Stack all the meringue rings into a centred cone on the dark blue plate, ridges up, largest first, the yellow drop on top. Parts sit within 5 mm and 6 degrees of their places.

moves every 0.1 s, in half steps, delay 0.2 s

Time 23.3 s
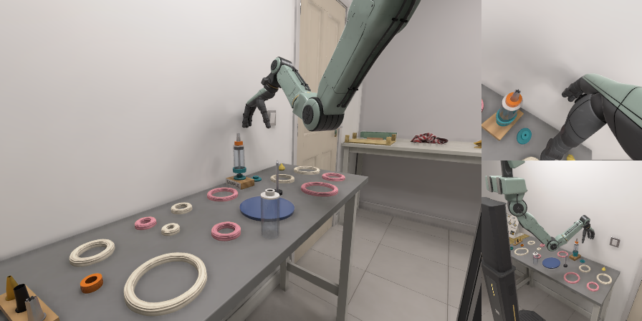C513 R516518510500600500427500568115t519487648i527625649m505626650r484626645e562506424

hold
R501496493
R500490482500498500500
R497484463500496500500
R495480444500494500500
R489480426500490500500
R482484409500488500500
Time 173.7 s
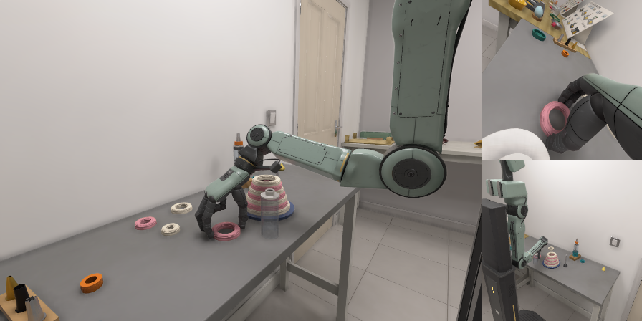C513 R488579390499600499408499460073t519509649i530601650m508601650r487549575e585532359

R500492500
R500490500
R500486500i500496500m500496499
R502482501i500495500
R503474503t500505499m500497500
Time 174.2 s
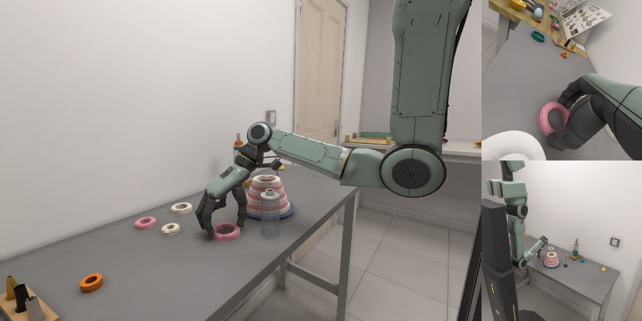C513 R488577389499600499408499460066t520514649i530599650m508599650r487549575e585532359

R508466506500502500500t500506499i500496500m500496500r500500499
R515458513500506500500t500499500i500499500m500500501r500499505
R514472512t499500500i500496500m500498501
Rt500503500i500495500m500496500
Rm500495500
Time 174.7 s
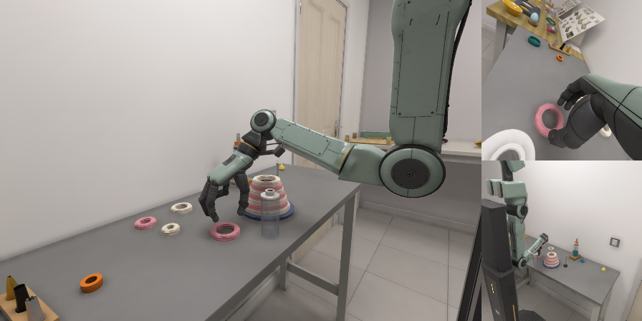C513 R490569391498600499407498462055t520519649i530593650m508594649r487549575e585532359

R500500500t500505500i500495500m500495500
Rt500504500i501495500m500495500
Rt500504500i501495500m500495500
R500500500t500504500i500495500m500495500
Rt500498500i500505500m500503500
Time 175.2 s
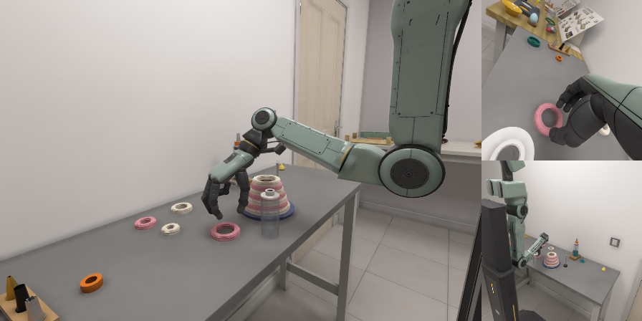C513 R491568392499600499407499463043t520524649i531585650m508587650r487548580e585532359

Rt500494500i500510500m500508500
Rt500490500i500513500m500512500
Rt500489500i500511500m500511500
Rt500489500i500511500m500511500
Rt500489500i500511500m500511500
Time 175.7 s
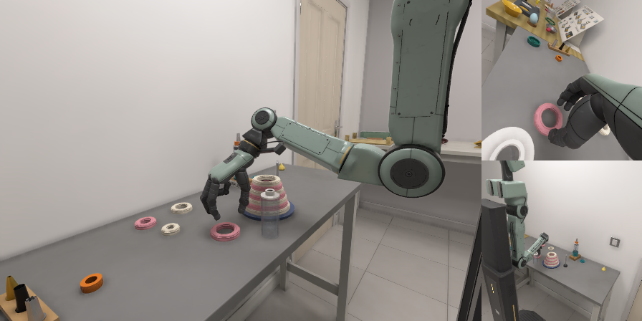C513 R491568392499600499407499463057t520518649i531594650m508595650r487548580e585532359

Rt500489500i500511500m500511500
Rt500491500i500509500m500509500
Rt500494500
hold
hold
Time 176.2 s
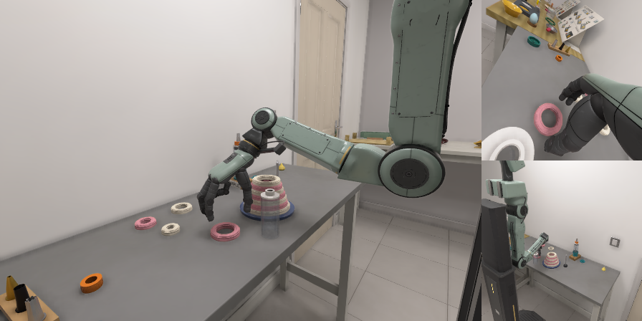C513 R491568392499600499407499463090t520502649i531611650m508611650r487548580e585532359

hold
R498492499
R497486497500498500500
R495492496500492500500
R492502494500488500500
R489508491500488500500
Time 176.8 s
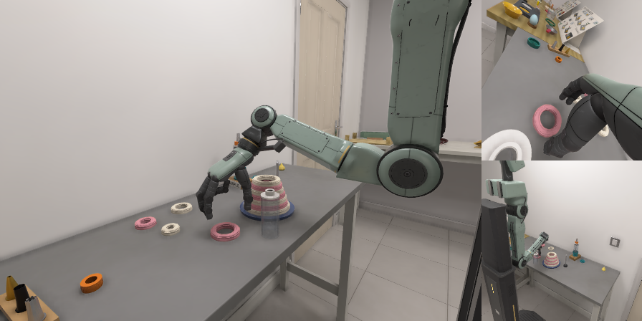C513 R490566391499600499408499461093t519500649i531612650m508612650r487548580e585532360

R488512490500486500500
R491518492500490500500
R497524495500494500500
R500524497
R498520499
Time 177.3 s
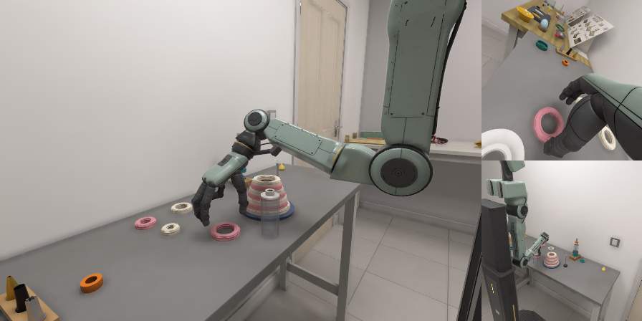C513 R488569389499600500412499452093t519500649i531612650m508612650r487548580e582532362

R500512500
hold
hold
hold
R500512500
R500524500
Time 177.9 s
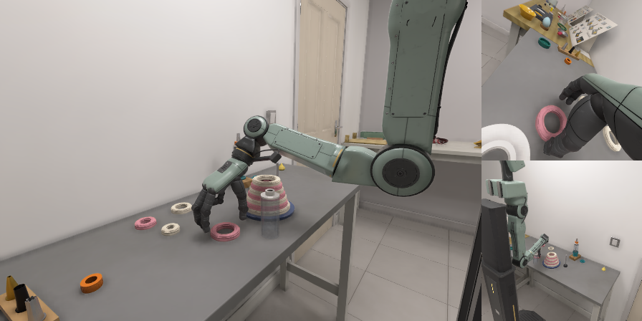C513 R488573389499600499413499451093t519500649i531612650m508612650r487548580e582532362

R501526498
R500522500
R500514500
R500508500
hold
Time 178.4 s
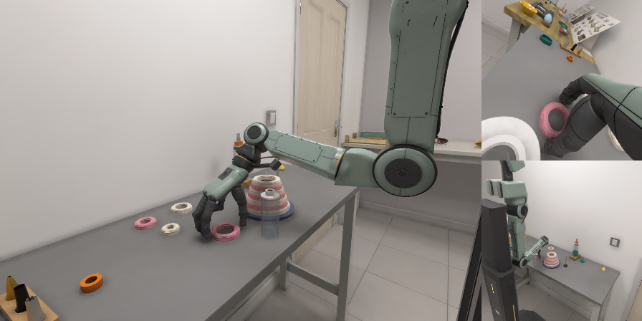C513 R488578389499600499413499451093t519500649i531612650m508612650r487548580e583532361

hold
Rt500502500i500499500m500498500
Rt500505500i500496500m500495500
hold
Rt500505500i500496500m500495500
Rt500505500i500496500m500495500
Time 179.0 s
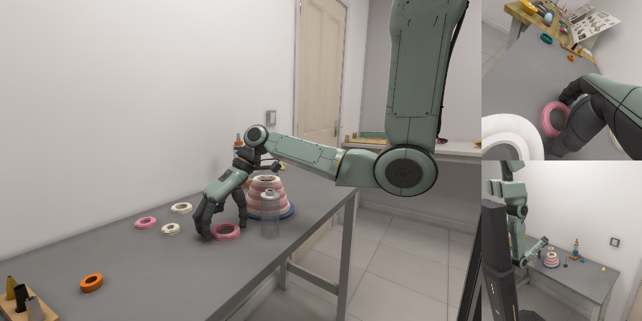C513 R488579389499600500413499451089t520502649i531609650m508609650r487548580e583532361

Rt500505500i500496500m500495500
Rt500506500i500496500m500495500
Rt500506500i500496500m500495500
Rt500506500i500495500m500495500
Rt500501500i500495500m501500500
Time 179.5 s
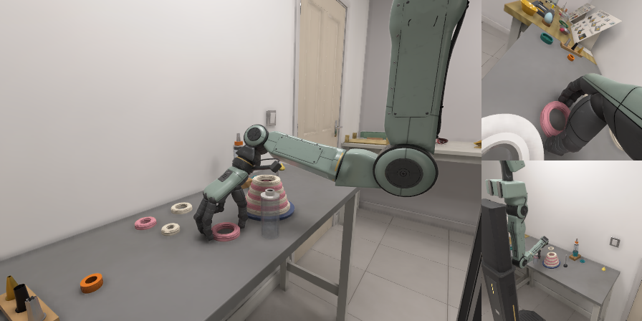C513 R488579389499600500413499451079t519506648i531604650m508603650r487548580e583532361

Rt500505501i500499500m500499500
Rt500509501i499499500m500497500r500500498
Rt500509500i499498500r500500497
Rr500500497
Rr500501497
Ri500497500
Rm500496499
hold
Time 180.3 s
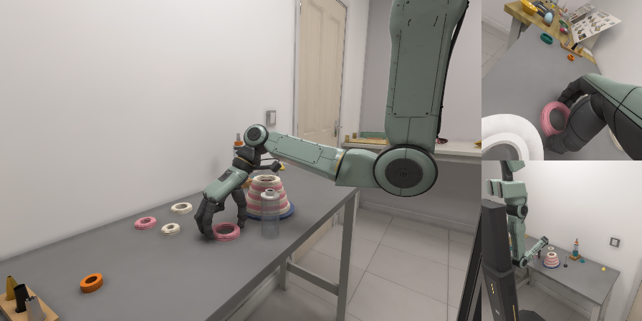C513 R488579389499600500413499451074t519508649i531602650m508601650r487549576e583532361

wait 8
R500500500
hold
R500498500
hold
R500498500
R500498500
Rt500507500i500496500m500496500r500500499
R498498499
hold
R499500502
hold
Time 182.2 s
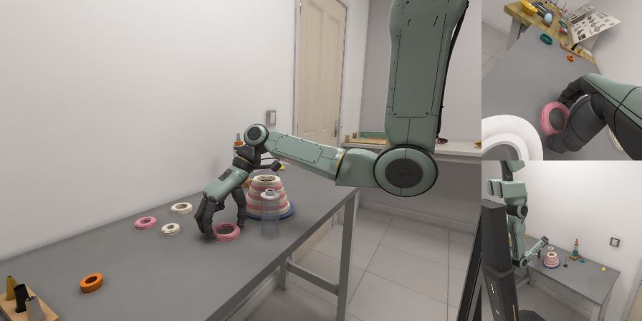C513 R488579389499600499413499451072t519510649i531600650m508600650r487549574e583532361

R500500500
R500498500
hold
R500498500t501507500i499497500
R500496500
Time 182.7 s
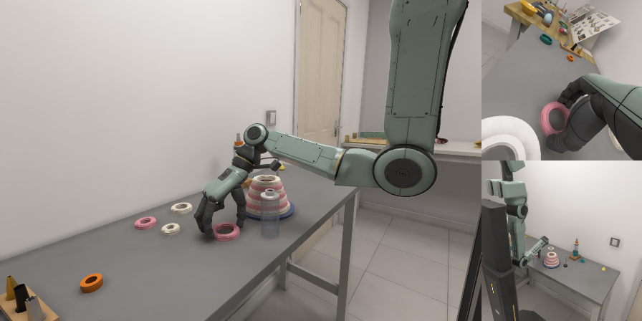C513 R487578389499600499413499451070t519510649i531600650m508599650r487549574e583532361

hold
Rt500507500i500496500m500496500
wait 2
Rt500505500
Rt500502500i500499500m500499500
Rt500499500i500501500m500501500
hold
Rt500499500i500502500m500501500
Rt500499500m500502500
Rt500497500i500504500m500504500
Rt500493500i500507500m500508500r500500502
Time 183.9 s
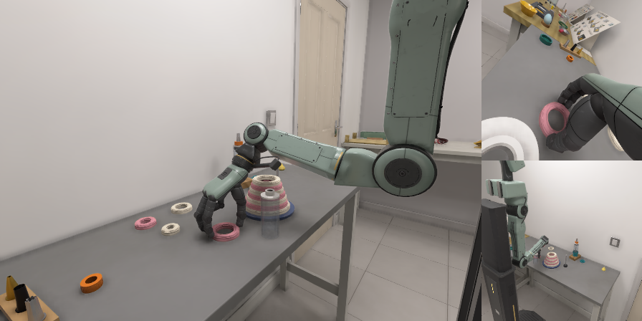C513 R487578389499600499413499451071t519510649i531600650m508600650r487549574e583532361

Rt500493500i500508500m500508500r500499504
Rr500499504
Rr500500503
Rr500500502
hold
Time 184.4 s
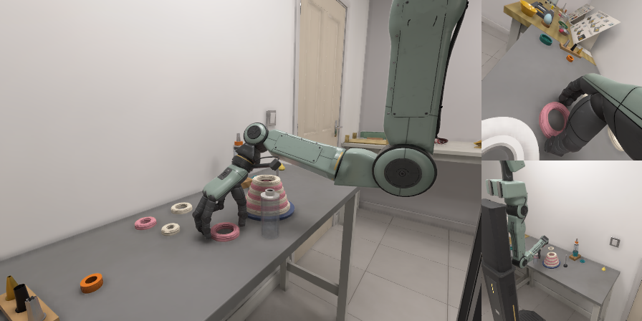C513 R487578389499600499413499451087t519503649i531609650m508609650r487548578e583532361

hold
R500504500
R498510499499498502500
R498510499
R500508500
Rt500501500
hold
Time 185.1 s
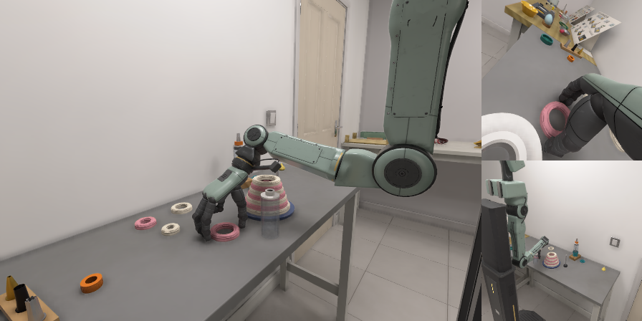C513 R487579389498600499413498450088t520502649i531609650m508609650r487548579e583532361

hold
Rt500504500i500498500m500497500
Rt500506500i500497500m500495500
Ri500496500
Rt500507501i500496500m500495500
Ri500496500m500495500
Rt500506500i500496500m500495500
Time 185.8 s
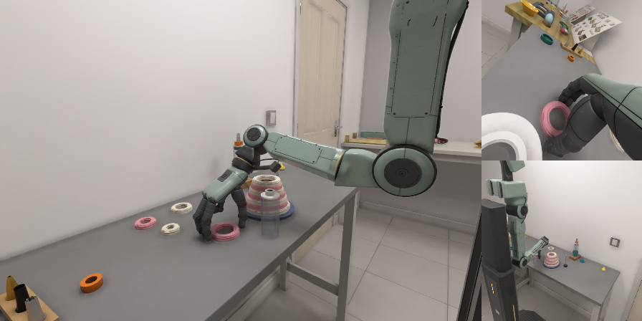C513 R487579389499600499413499450085t520503648i531607650m508607650r487548579e583532361

R498506499t500505500i500496500m500495500
Ri500496500m500495500
Rt500502500i500496500m500495500
Ri500496500m501500500
Rt500505501i499500500m500499500
Rt500510501i499499500m500498500r500500498
Rr500500496
Rt500509500m500497499
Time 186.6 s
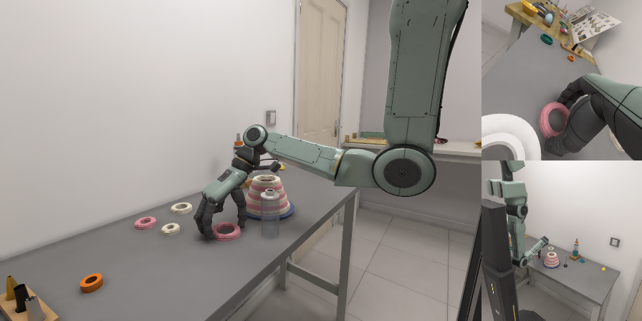C513 R487579389499600499413498450076t520504648i531599650m508599650r487548579e583532361

Rr500500496
Rr500501497
Ri500497500
hold
hold
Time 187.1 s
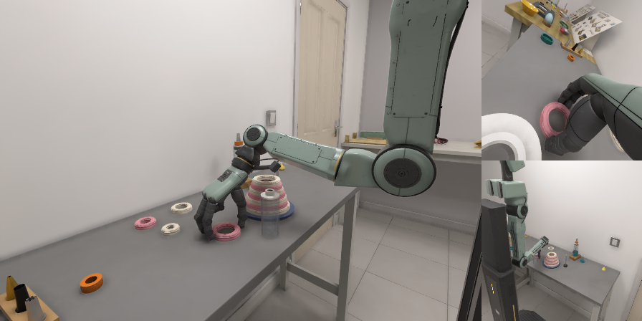C513 R487579389499600499413499450075t520505649i530600650m508599650r487549574e583532361

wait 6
R500504500
hold
R498502499
hold
R500500500
hold
R500498500
hold
R500498500m500496500r500501499
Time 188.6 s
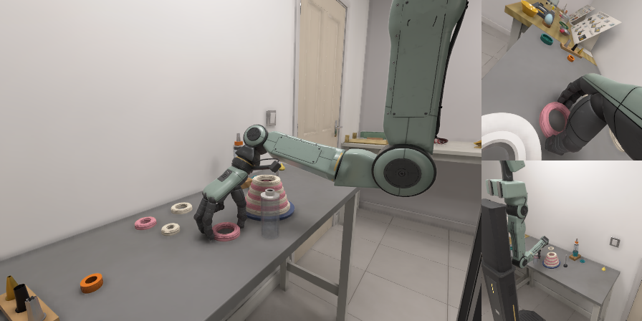C513 R487579389499600499413498450074t520506649i531599650m508599649r487549573e583532361

hold
R501498498
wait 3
R499498502
hold
R500496500
